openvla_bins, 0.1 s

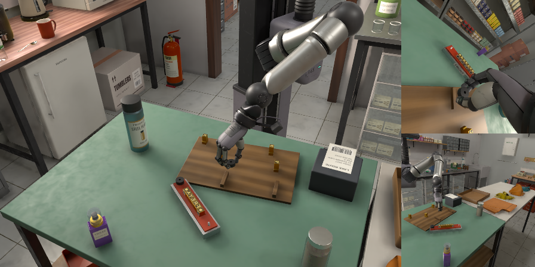R 85 80 996, 5 81 59, -87 33 -37, 18, tips 13 22 104, 20 53 106, 5 53 105, -9 35 49. Base. Camera 749, -5 -80 -59

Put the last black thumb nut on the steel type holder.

124 134 120 126 104 110 11 128 128 128 128 128 128 128 128 128 128 128 128 128 128 128
